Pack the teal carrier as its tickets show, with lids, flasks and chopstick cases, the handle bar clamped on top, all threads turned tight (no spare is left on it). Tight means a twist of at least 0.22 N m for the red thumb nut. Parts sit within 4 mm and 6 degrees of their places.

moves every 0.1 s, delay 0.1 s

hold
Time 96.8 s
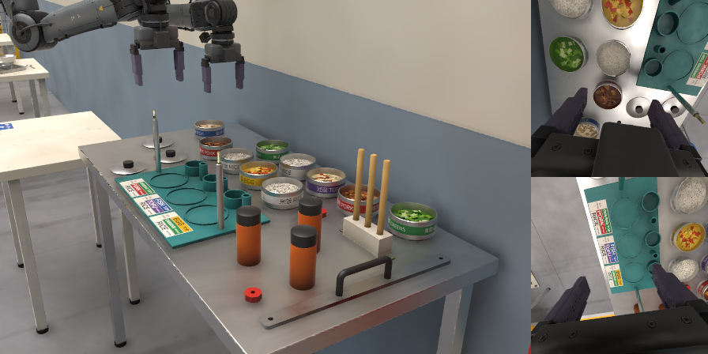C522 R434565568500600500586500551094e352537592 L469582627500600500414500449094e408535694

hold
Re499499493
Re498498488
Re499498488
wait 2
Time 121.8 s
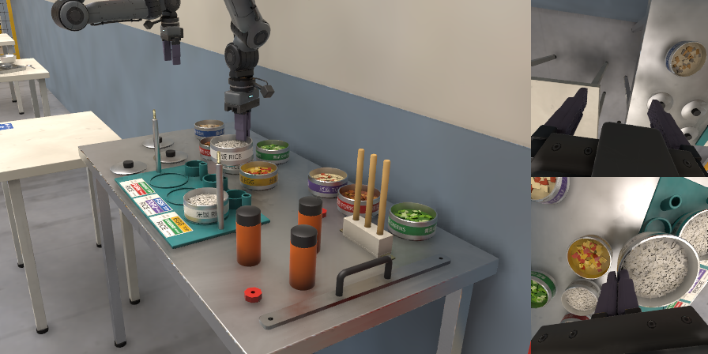C522 R481605579500600500447500415006e470478529 L412582745500600500546500411094e342534688

R454514494499511500500
R460527495500509501500
R472536497500506501500
R482539497499504501500e494532510
R490531498
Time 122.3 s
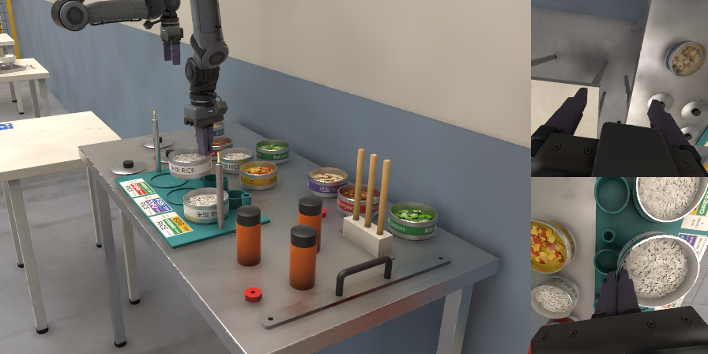C522 R458616576500600500432500427006e465485529 L412582744500600500546500411094e342534688

R496520499
R498509499
hold
hold
R501502499499501500500
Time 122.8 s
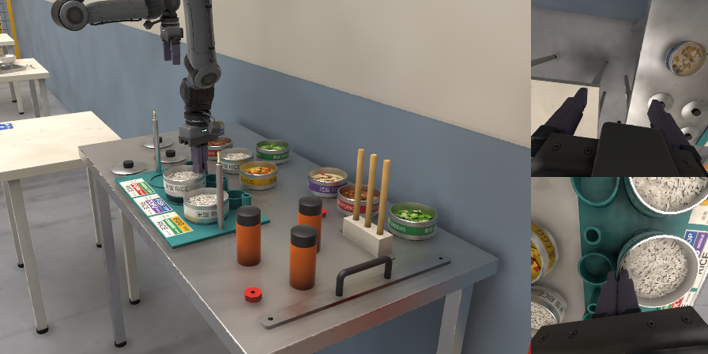C522 R455626576500600500431500428006e463493532 L412582745500600500546500411094e342534688

R501505499
R500507500499500500500
R500508499
R500507499
R500504500
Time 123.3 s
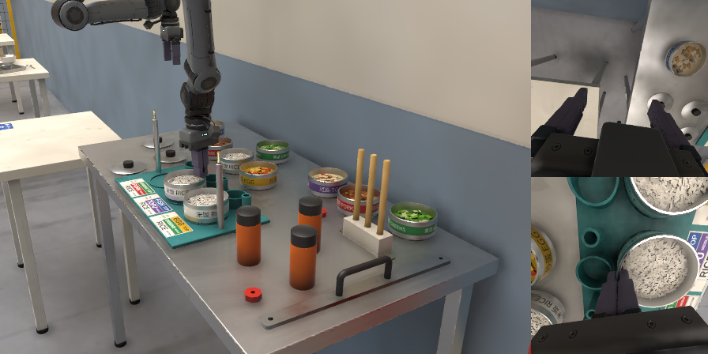C522 R456630576500600499430500428006e462496533 L412582745500600500546500411094e342534688

hold
R501500500
hold
hold
R500499500
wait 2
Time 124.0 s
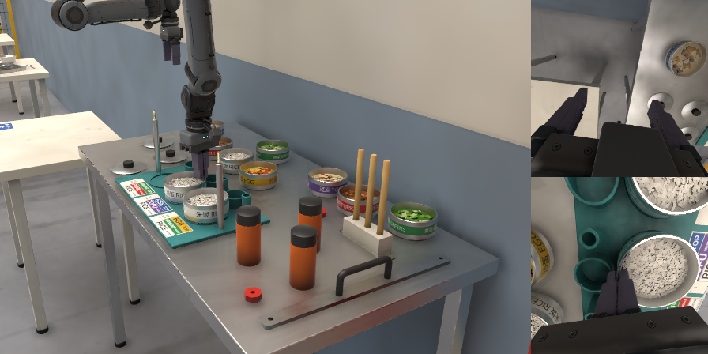C522 R456631576500600499430499428006e462497533 L412582745500600500546500411094e342534688

R500499500500500501500
R500500500500500501516
hold
hold
hold
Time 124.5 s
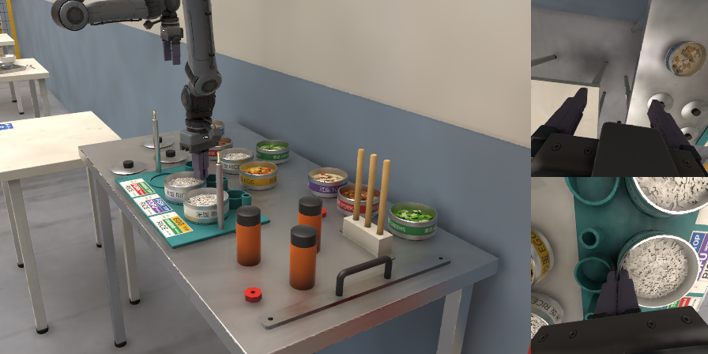C522 R456631576500600499430499428008e462497533 L412582745500600500546500411094e342534688

hold
hold
R500496500
R500486500500500499500
R502477504500502499500
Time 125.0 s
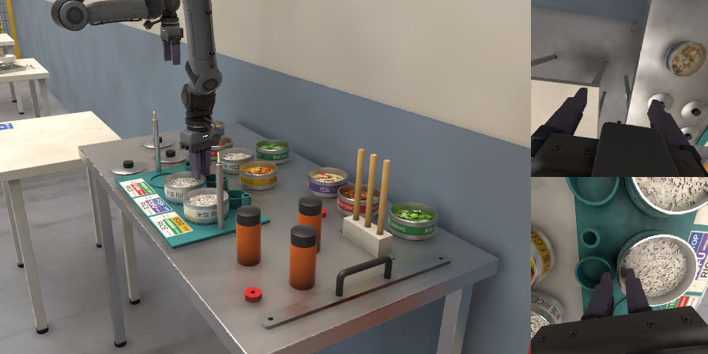C522 R456629576500600499430499428022e462496533 L412582745500600500546500411094e342534688

R508474515500508500500
R514478527500513500500
R517488534500516500500
R518498537500518500500
R519502538500519500500
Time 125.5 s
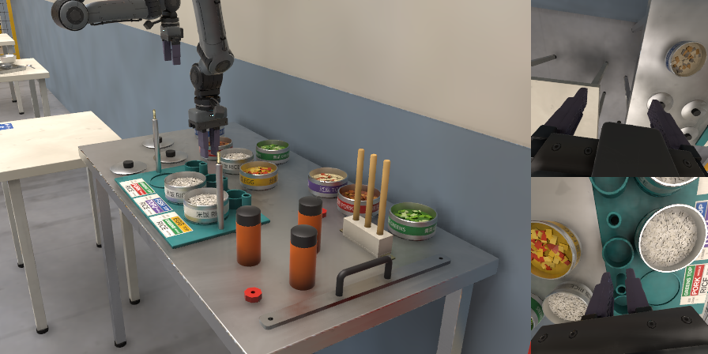C522 R463619590500600499415500448022e466495535 L412582744500600500546500411094e342534688

R519502538500519500503
R519501538500518500500
R519502538500518500500
R519502539500519500500
R519502539500519500500
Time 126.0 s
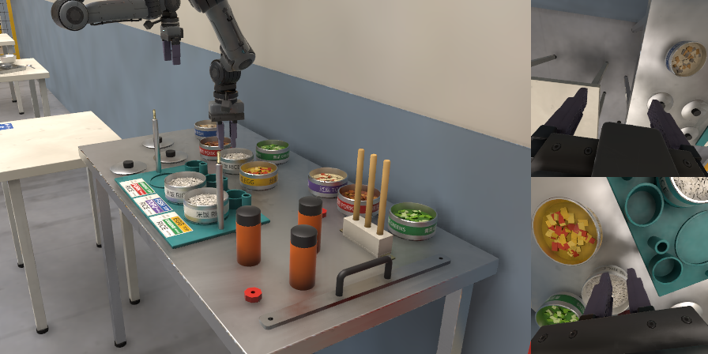C522 R473620609500600499402500478025e467507544 L412582744500600500546500411094e341534688

R518502538500519500500
R519502538500519499500
R519502538500518499500
R519503538500518500500
R519503538501519500500e505515535
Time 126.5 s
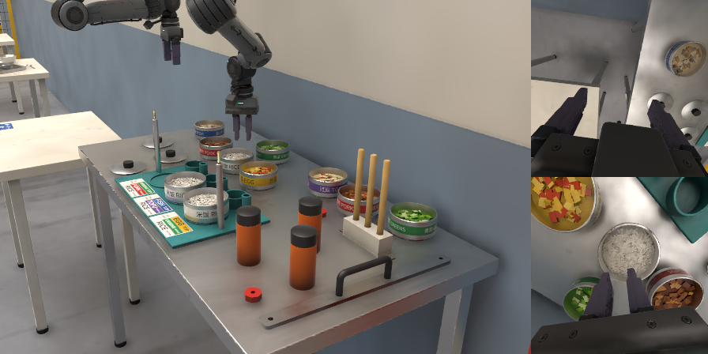C522 R483621631500600499401500514025e468520561 L412582744500600500546500411094e341534688

R519503537501518500500
R518504535500517500500
R515506531500515500500
R511505523500511500500
R507503513500507499500
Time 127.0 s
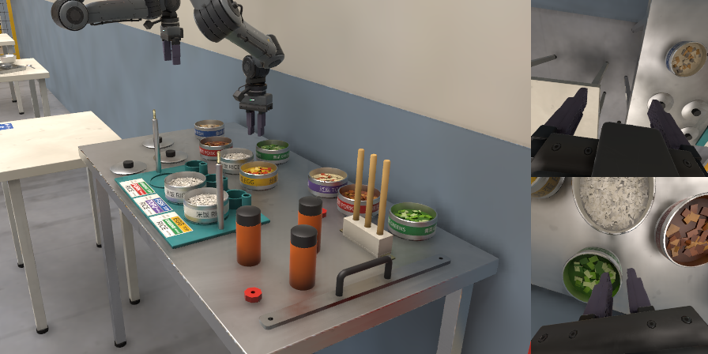C522 R493624651500600500411500546025e470527583 L412582745500600500546500411094e341534688

hold
R501501501500501500500
hold
hold
R500505501
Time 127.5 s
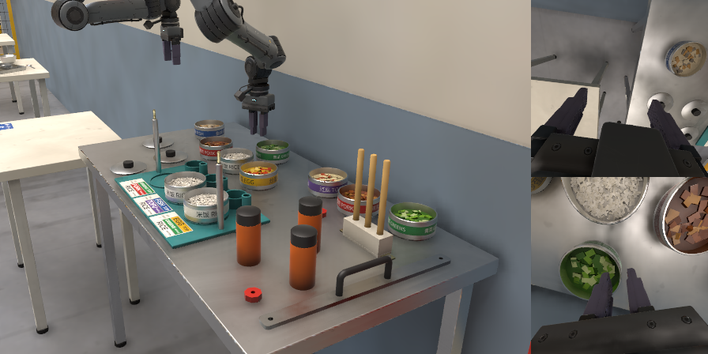C522 R494624652500600500413500549025e470528585 L412582745500600500546500411094e342534688

R500511501
R500516501501499500500
R501519500500499500475
R500516500500500500500
R500510501
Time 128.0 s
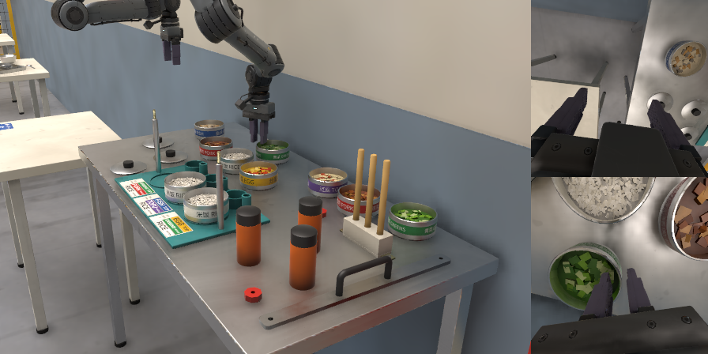C522 R495632653500600500413500549025e470529588 L412582744500600500546500411094e342534688

R499505499
hold
hold
R503491494500502500500
R506482487500505500500
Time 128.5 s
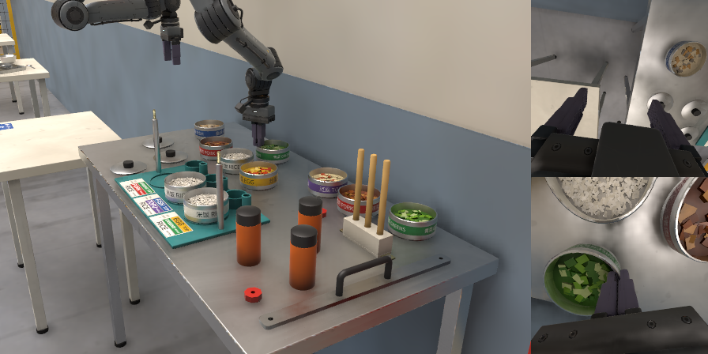C522 R494633652500600500413500550006e469529587 L412582745500600500546500411094e342534688

R512476476500509500500
R515472466500512500500
R516473458500515499500
R515477456499517499500
R512485455499517500500e498487467
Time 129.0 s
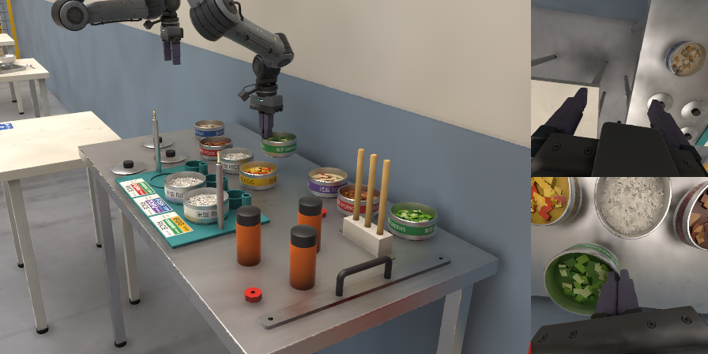C522 R502619633500600500428500570006e468524569 L412582744500600500546500411094e342534688

R510492456500517500500e496486468
R507496454500518500500e492487469
R504498455499518500500e490487471
R501498457499518499500e489486472
R498497458499518499500
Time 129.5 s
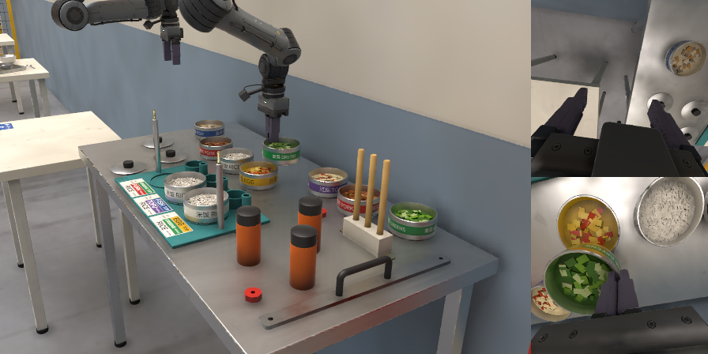C522 R505617610500600501453499588006e465518556 L412582744500600500546500411094e342534688

R494497457499518499500
R492497459499518500500
R488497460500518500500
R485498460500517500500
R482498460499517500500
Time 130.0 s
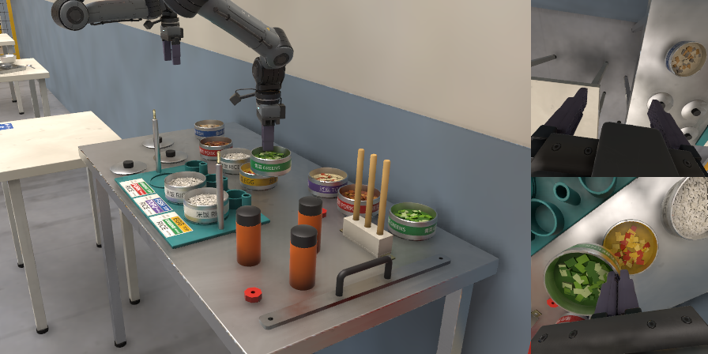C522 R500616587500600501487499599006e458509540 L412582745500600500546500411094e342534687

R480497462499518500500
R476497463499518500500
R472498463499518500500
R469499464499518500500
R467499465499517500500e490471483
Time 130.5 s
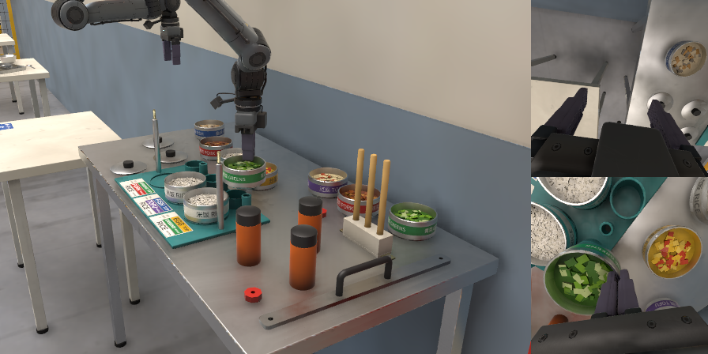C522 R487615566500600500522500598006e450495527 L412582744500600500546500411094e342534687

R466499467499517500500e491471485
R467499470499515500500e491477489
R473499478499511500500e492483492
R482499486499507500500e494489495
R491499493499504501500e498495498
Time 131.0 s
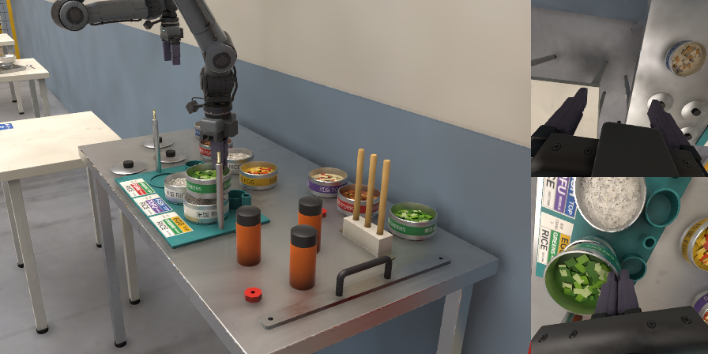C522 R470615551500600500547500588006e444482520 L412582744500600500546500411094e342534688

Re500499500
R500499500500500500500
hold
hold
R501502499499500501500
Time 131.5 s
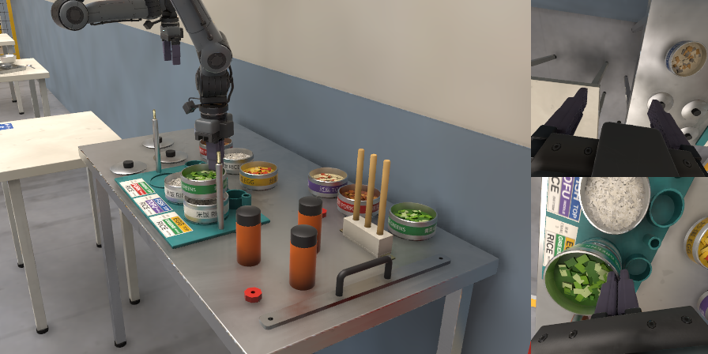C522 R469615550500600500549500587006e443480519 L412582744500600500546500411094e342534688

R502505499
R501508499499500501500
R500509499
R500507500
R500504500
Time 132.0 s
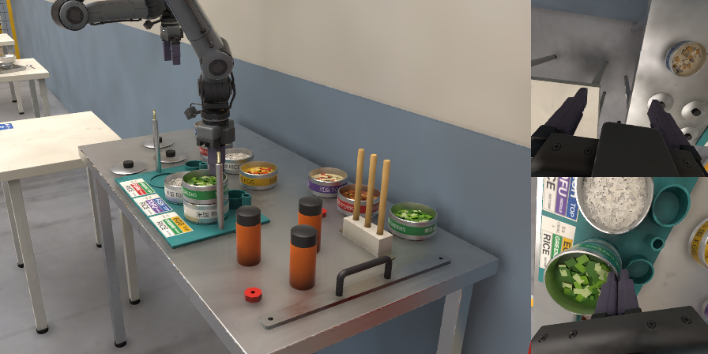C522 R469619550499600499549501587006e441486521 L412582745500600500546500411094e342534688

hold
hold
R500499500
hold
hold
hold
R500500500500500500516
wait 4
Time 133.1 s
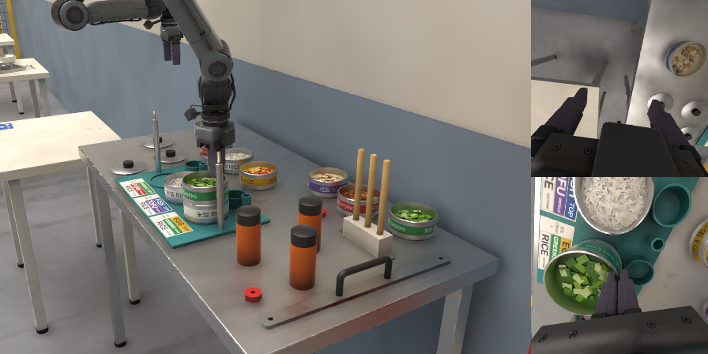C522 R469619550500600499549501587010e441486521 L412582744500600500546500411094e342534688

hold
R500496499
R500487499
R503478501500499500500
R510469505500496500500
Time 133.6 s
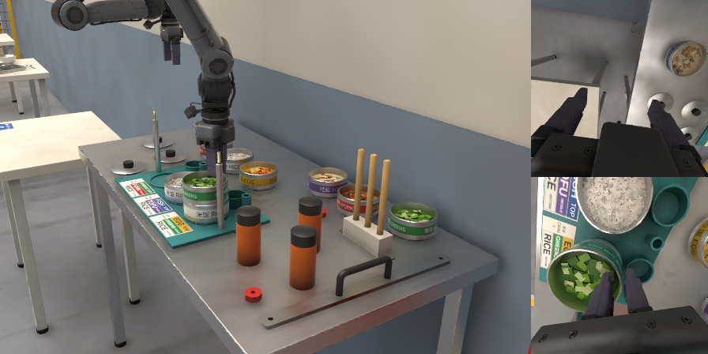C522 R469617550499600499549501587022e442483520 L412582745500600500546500411094e342534688

R519471512501492500500
R527485519501487500500
R532499522500485500500e507522508
R537506524500483500500e494541510
R538510525500482500500e497546515
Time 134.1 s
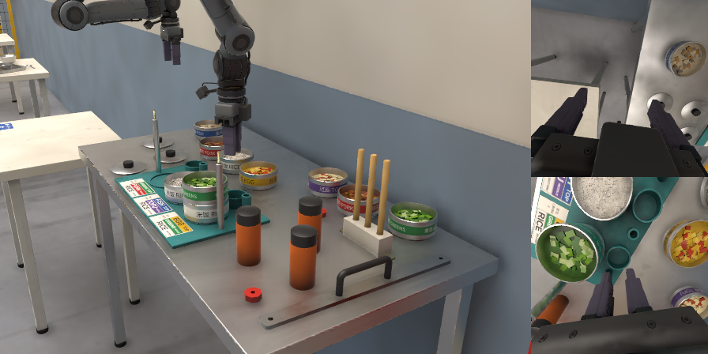C522 R481606557500600500532500595022e452478521 L412582744500600500546500411094e342534688

R537512526500483500500
R539511527500483500500
R539511526500482500500
R539511526500482500500
R539511526500483500500
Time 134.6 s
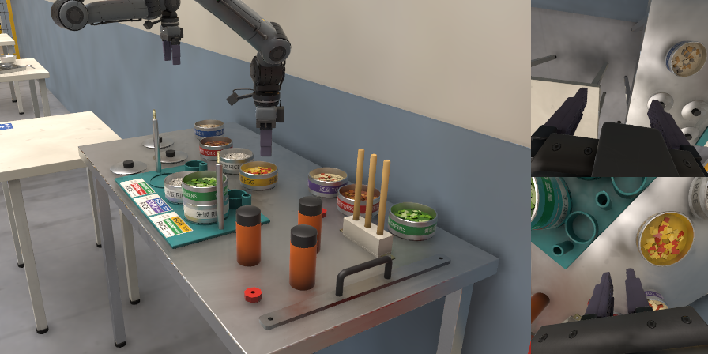C522 R504613573500600500495500600022e458503536 L412582744500600500546500411094e341534688

R540511526500483500500
R539511525500483499500
R538511524501483499500
R536513523501484500500
R533513522500485499500
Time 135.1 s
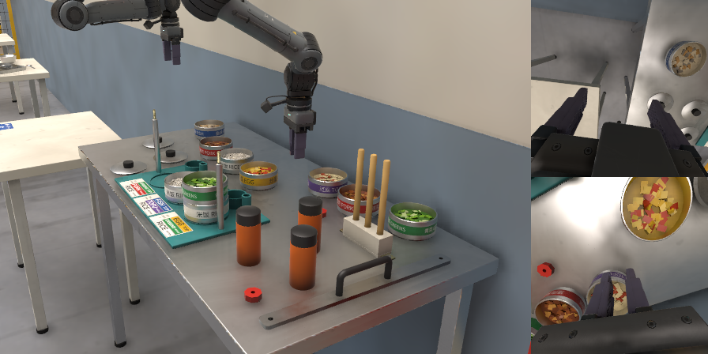C522 R523619586499600501465499594022e469512551 L412582744500600500546500411094e341534688

R524510516499489499500
R514507509499493500500
R507504503
hold
hold
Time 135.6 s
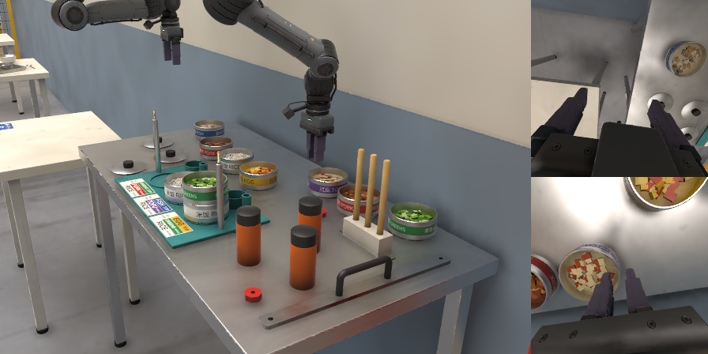C522 R535624593499600500449500586022e478515566 L412582745500600500546500411094e341534688

R500500500
hold
R503500501
R505501501500499499500
R504506501
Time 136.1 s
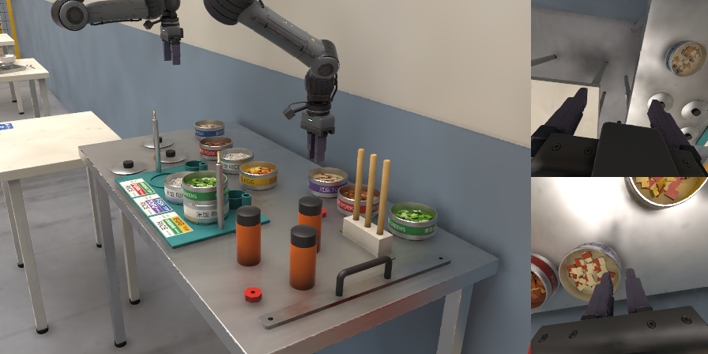C522 R536624593500600500449500586022e478515566 L412582744500600500546500411094e342534688

R501512501
R500517501
R500518500500500500478
R500515500
R500510500
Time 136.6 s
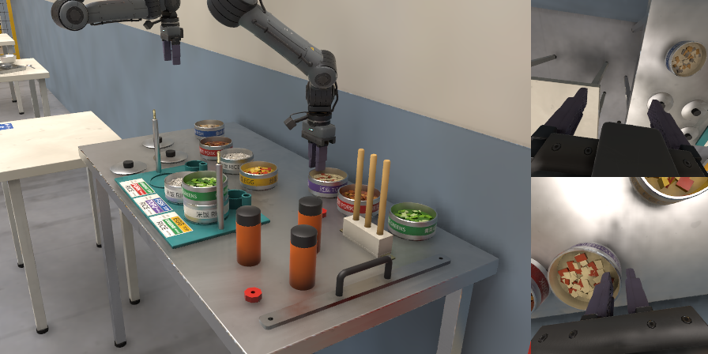C522 R536632594500600500448500586022e480517573 L412582744500600500546500411094e342534688

R500505500
hold
hold
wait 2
R496491501500502500500
R489481503500503500500
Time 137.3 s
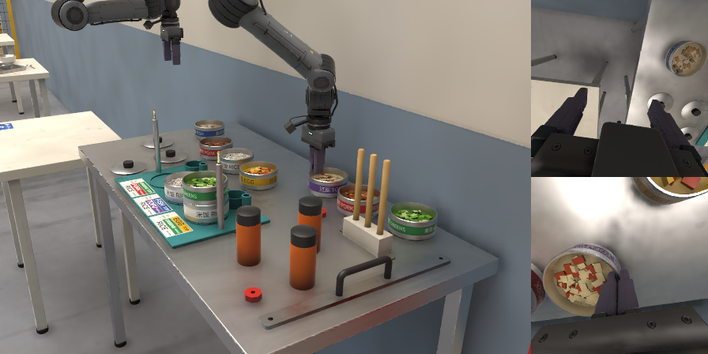C522 R536634594500600500448500586006e480518576 L412582744500600500546500411094e342534688

R480473503500505500500
R470469505500507500500
R462472506500509500500
R457478506500511500500
R452486505500512500500e476493472
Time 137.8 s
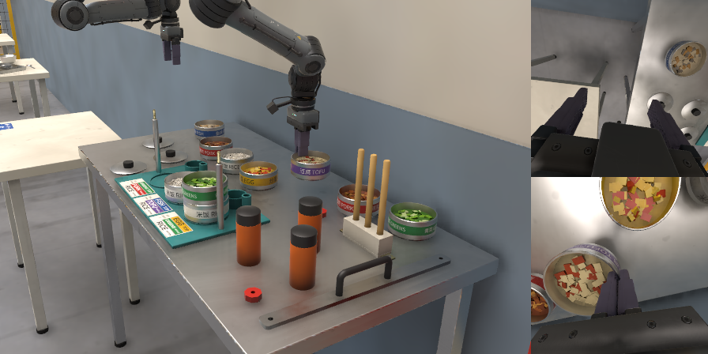C522 R523620596500600500459500591006e470516556 L412582744500600500546500411094e342534688

R450492502500512500500
R450495499500513500500
R450496496500513500500
R451496493500513501500
R452496491500513501500
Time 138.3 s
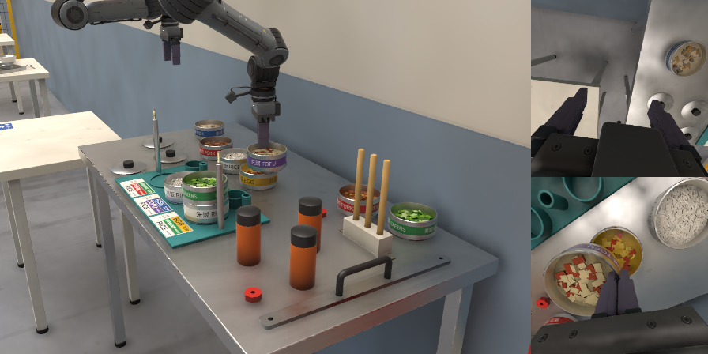C522 R492615596500600500485500599006e453510539 L412582745500600500546500411094e342534687

R452497488500512500500
R452498485500512500500
R452499481499513500500
R454499480499513500500e484477481
R458499479500512500500e488476483
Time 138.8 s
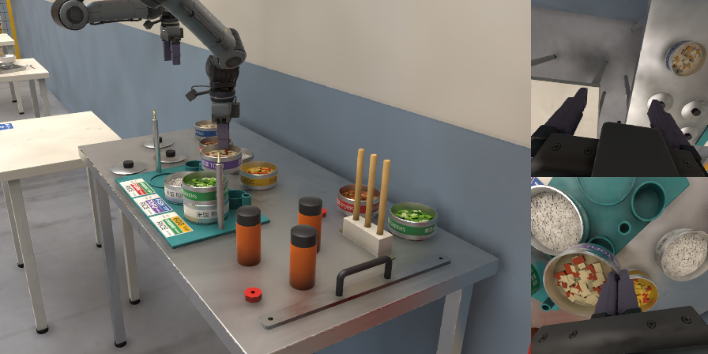C522 R468614589500600501507499600006e442502529 L412582744500600500546500411094e342534687

R463499479500510500500e489478486
R472499483499507500500e492485491
R482499489499505500500e497490495
R492499495e498496498
R498500498499500501500e499500500
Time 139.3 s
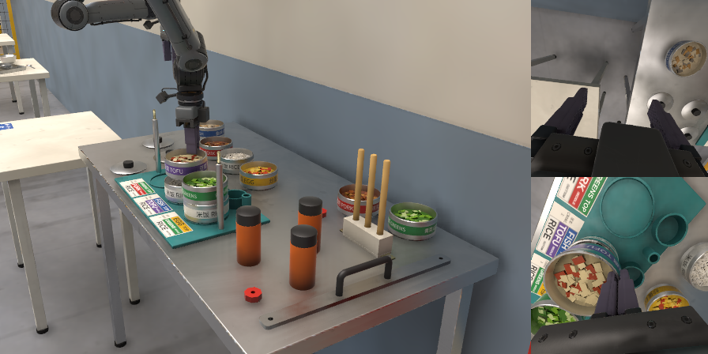C522 R450614580500600501525499597006e437492523 L412582744500600500546500411094e342534688

hold
R501499500
R500499499
R500502498499500500500
R500505498498500500500
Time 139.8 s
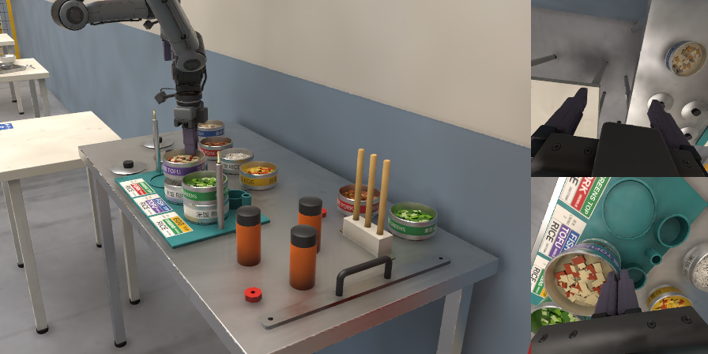C522 R450615579500600500525500597006e437492523 L412582744500600500546500411094e342534688

R500508499
R500509500
R500507499
R500505499
hold
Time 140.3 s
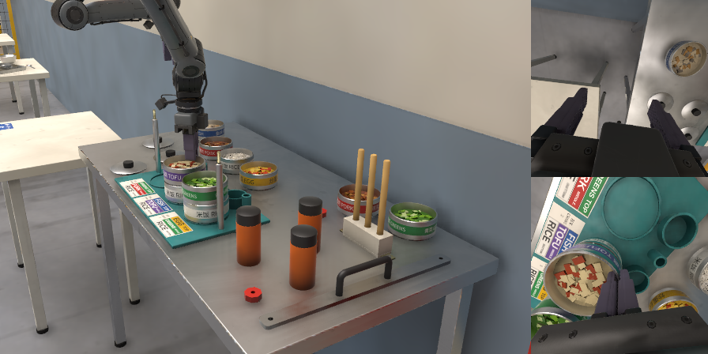C522 R450619579500600499525501597006e435495524 L412582745500600500546500411094e342534688

hold
R500501500500500500516
hold
hold
hold
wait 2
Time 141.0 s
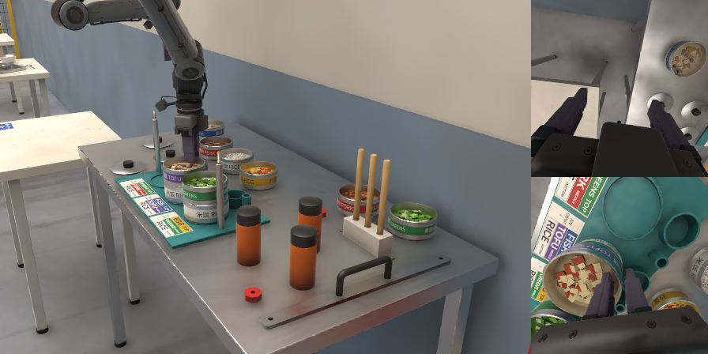C522 R450620579500600499525501597022e435496524 L412582744500600500546500411094e342534688

R500498500
R501490500
R502481501
R509474504500502500500
R519473510500503500500
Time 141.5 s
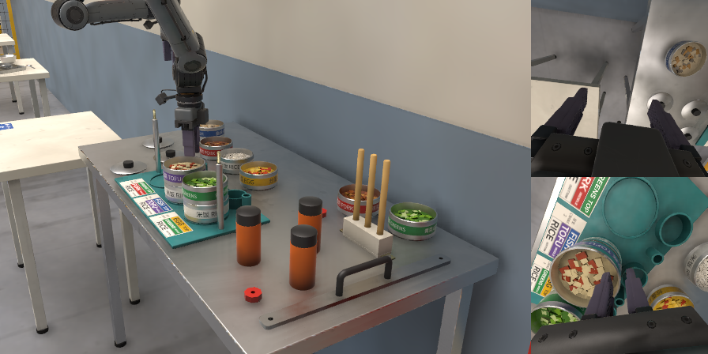C522 R450614579500600499525501597022e437493523 L412582744500600500546500411094e342534688

R531484516500504500500
R539498521500506500500
R541508523500506500500
R541514522500506500500
R540516521500506500500e511535527
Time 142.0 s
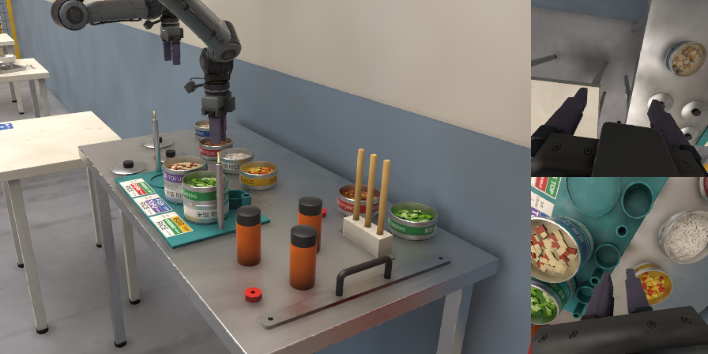C522 R470610589500600499534501594022e441500528 L412582744500600500546500411094e341534688

R540517522501506500500
R540517522501506500500
R539517521500505500500
R537516520500505500500
R533514518500505500500
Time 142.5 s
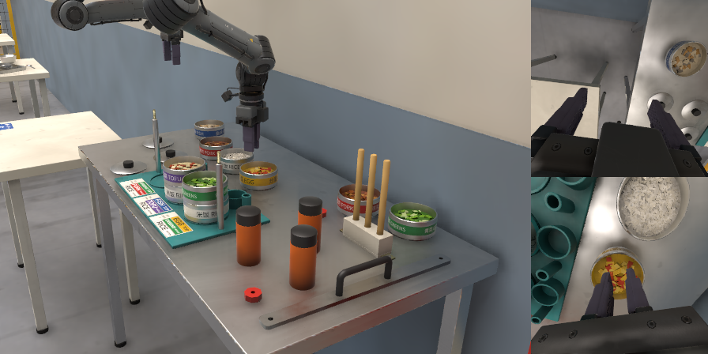C522 R494621602500600500546500589022e450520548 L412582745500600500546500411094e341534688

R524510512500504499500
R516506508
R507503503
hold
R500500500
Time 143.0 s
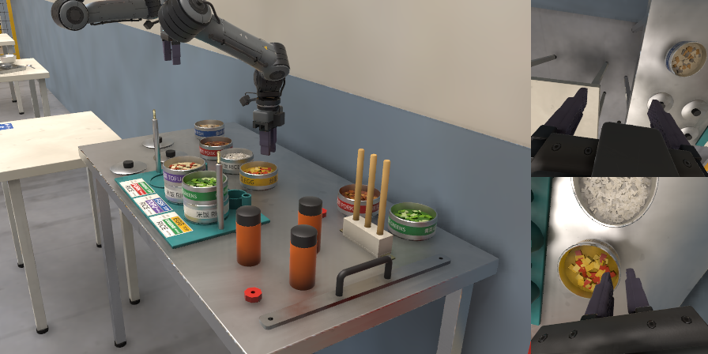C522 R502624606500600500549500587022e454524555 L412582745500600500546500411094e341534688

R500500500
R500501500
R499506500500501500500
R499511500
R500516501
R500519501500500500478
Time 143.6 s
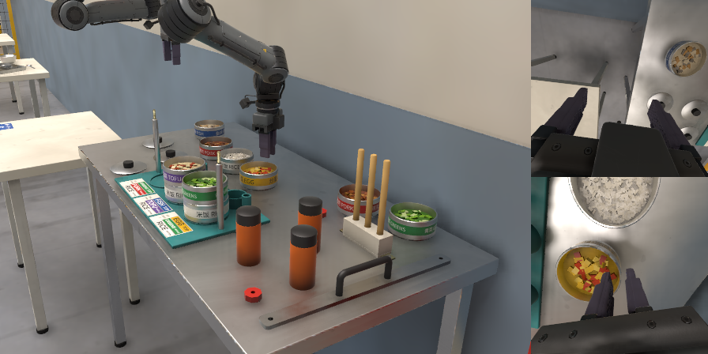C522 R501628606500600500549500587022e454525557 L412582744500600500546500411094e342534688

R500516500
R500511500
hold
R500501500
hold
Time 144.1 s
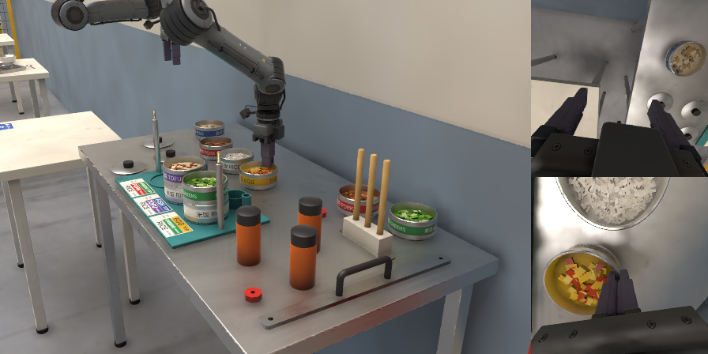C522 R501634607500600500549500587005e454526559 L412582744500600500546500411094e342534688

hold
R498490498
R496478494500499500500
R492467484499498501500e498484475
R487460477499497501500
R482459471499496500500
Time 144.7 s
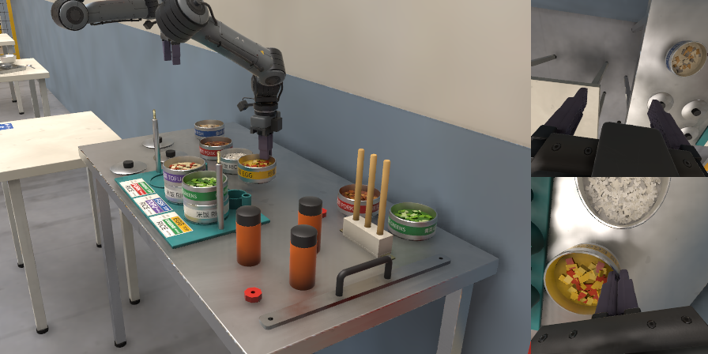C522 R499625603500600500548500588006e453522553 L412582745500600500546500411094e342534688

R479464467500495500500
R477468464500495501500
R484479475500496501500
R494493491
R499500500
